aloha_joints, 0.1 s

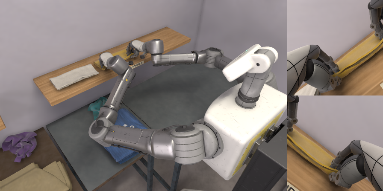R joints 67 38 -60 93 18 -64 69, 827 -75 391, 46 6 -89, 88 11 46, 4, tips 17 43 133, 25 63 136, 6 65 136, -11 59 131. L joints 58 33 -45 95 14 -67 56, 822 101 391, 47 -6 -88, -87 11 -48, 3, tips 18 -44 133, 25 -63 136, 6 -63 136, -11 -58 132. Torso joints 813. Base. Camera -148 616 1139, 57 -47 -67, -63 -78 0
[1.007, 0.575, -0.778, 1.652, 0.236, -1.166, 0.973, 0.03, 0.018, -0.044, 0.133, 0.025, -0.063, 0.136, 0.006, -0.063, 0.136, -0.011, -0.058, 0.132, 1.172, 0.662, -1.047, 1.625, 0.312, -1.113, 1.209, 0.04, 0.017, 0.043, 0.133, 0.025, 0.063, 0.136, 0.006, 0.065, 0.136, -0.011, 0.059, 0.131, 0.813, 0.000, 0.000, 0.000]

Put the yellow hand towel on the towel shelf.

[1.039, 0.578, -0.774, 1.649, 0.329, -1.227, 0.944, 0.10, 0.017, -0.036, 0.135, 0.025, -0.064, 0.135, 0.006, -0.063, 0.135, -0.011, -0.064, 0.132, 1.219, 0.663, -1.043, 1.612, 0.465, -1.168, 1.149, 0.10, 0.016, 0.036, 0.134, 0.024, 0.064, 0.136, 0.006, 0.064, 0.135, -0.011, 0.064, 0.131, 0.813, 0.000, 0.000, 0.000]
